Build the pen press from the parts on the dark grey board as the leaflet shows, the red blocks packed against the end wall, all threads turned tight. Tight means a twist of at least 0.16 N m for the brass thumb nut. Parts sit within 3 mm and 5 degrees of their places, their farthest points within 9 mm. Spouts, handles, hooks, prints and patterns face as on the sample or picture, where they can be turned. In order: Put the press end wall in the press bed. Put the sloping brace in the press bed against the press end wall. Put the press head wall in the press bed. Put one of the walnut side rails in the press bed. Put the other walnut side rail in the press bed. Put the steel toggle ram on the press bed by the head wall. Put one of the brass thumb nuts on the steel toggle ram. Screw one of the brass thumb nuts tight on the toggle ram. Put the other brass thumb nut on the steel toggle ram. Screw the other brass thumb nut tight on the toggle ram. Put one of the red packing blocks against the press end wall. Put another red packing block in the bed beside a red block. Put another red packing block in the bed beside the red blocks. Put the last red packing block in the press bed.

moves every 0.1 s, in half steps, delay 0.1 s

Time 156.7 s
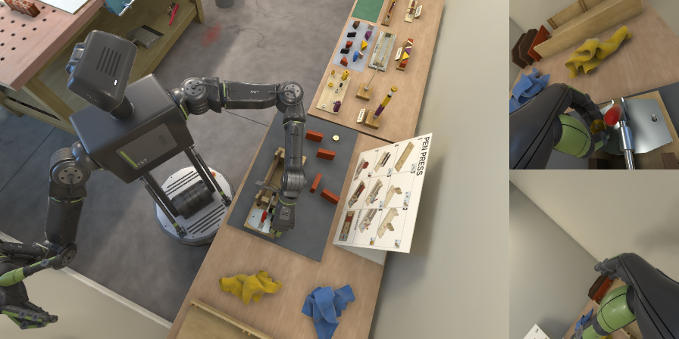C566 R385651248599509513513495401096t515488623i521606624m504606625r487607622l472604602e328723275 L511743302486599503517500599014t523468624i524438625m506439623r490460561l479460555e524682398

Lt490478491i498512496m500507497r500499497l500500498
Lt489479491l500499498
L498494500500502498500t488480492i498511496m501506498r500499498
Lt488481492i498510496l500499499
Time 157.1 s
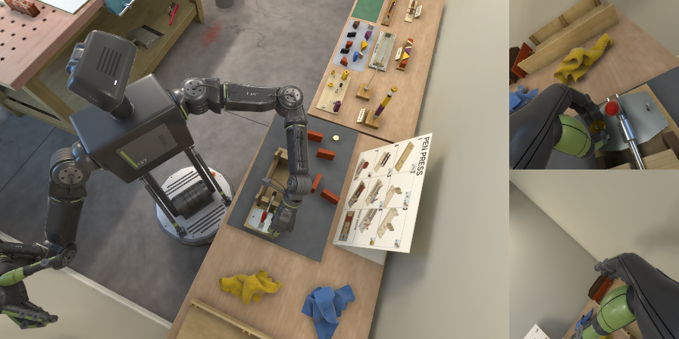C566 R385651248599509513513495401096t515488623i521606624m504606625r487607622l472604602e328723275 L511742302486599504530501595014t523467624i524438625m505439624r490459557l479460552e523683396

Lt487481493i498510497m501505498r500499499l500499499
Lt494489497i499506499m500503499
L500496502t499498500i500501500m500501500l500501500
L500496502500498500500t501501500i500498500m500499500r500501501l500501501
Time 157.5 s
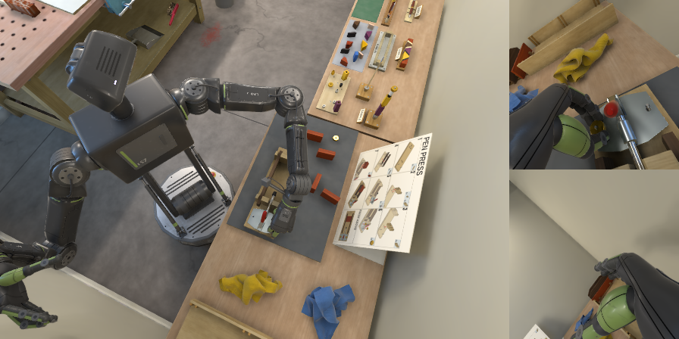C566 R385651248599509513513495401096t515488623i521606624m504606625r487607622l472604602e328723275 L511742302486599504531501595016t521469624i524438625m506438624r490458556l478459551e523683396

L500496502500494500500t500503500i500496500m500496500
L500496502500482500500i500496500
L500498504502458500500
L498498506502442500500t500501499m499500500
